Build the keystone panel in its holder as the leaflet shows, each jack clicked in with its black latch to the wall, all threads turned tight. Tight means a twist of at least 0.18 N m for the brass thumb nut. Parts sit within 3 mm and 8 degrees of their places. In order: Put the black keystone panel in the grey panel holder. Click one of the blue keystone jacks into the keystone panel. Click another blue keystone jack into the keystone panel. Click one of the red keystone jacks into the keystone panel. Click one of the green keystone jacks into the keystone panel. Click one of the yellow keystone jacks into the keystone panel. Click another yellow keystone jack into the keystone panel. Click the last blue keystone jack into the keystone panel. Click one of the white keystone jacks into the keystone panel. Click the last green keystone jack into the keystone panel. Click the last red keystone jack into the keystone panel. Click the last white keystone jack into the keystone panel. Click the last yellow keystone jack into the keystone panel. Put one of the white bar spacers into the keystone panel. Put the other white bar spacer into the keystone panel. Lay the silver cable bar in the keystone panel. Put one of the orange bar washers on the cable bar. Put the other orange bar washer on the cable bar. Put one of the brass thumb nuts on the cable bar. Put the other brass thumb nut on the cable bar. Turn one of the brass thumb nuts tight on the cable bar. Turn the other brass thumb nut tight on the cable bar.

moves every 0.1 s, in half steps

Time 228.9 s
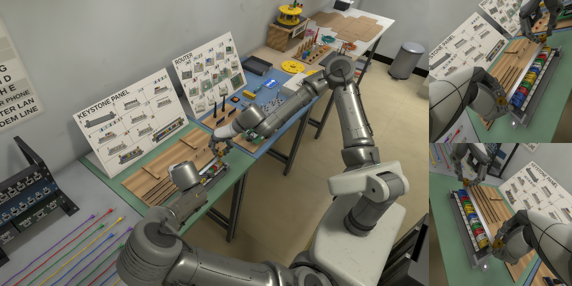C545 R519728460501600500401501512017t516533634i526567636m506566634r489547560e622639478 L481728414499600500534500406017t516466634i526434634m506432635r489454560e478641308

R499496496500546503500t500516495 L499498496500546500500t500484495
R500498497500546500500t500517495 L500498497499546499500t500485495e531452529
R499498496501546499500t500516495 L497498497500544500500t500485495
R497498497501548499500t500516495e461492486 L496498498501546501500t500485495e502498517
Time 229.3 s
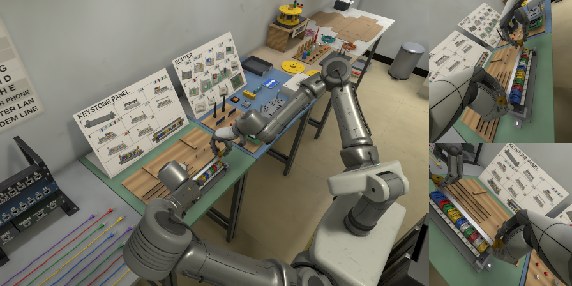C545 R519728460500600500410500544017t516533634i525567636m506566634r489547560e618641478 L481728414500600500501500400017t516466634i526434634m506432635r489454560e483633312

R497498497500552500500t500516495 L499498499499550501500t500485495
R497498497501556499500t500516495m501497499 L502500496499556499500t500485495
R499498496501558499500t500516495e444484472 L502498496499558499500t500485495
R499498496501570499500t500516495 L502498496499570499500t500484495i499504499
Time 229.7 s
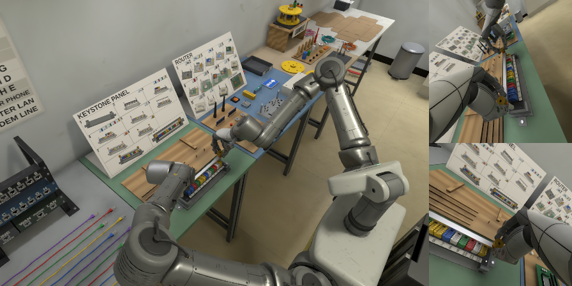C545 R518728460500600499434500575017t516533634i525567636m507566634r489547560e610638474 L481728414499600500463500407017t516466633i526434634m506432635r489454560e475647309

R500498497501592499500t499516495e408476448 L503498497497592500500t500485495
R497498497501608499500t499516495 L500498497499608499500t500485495
R499498499501614499500t499516495e398488433 L501498499499614499500t500485495
R501498499500614497500t499516495 L503498497499616499500t500485495
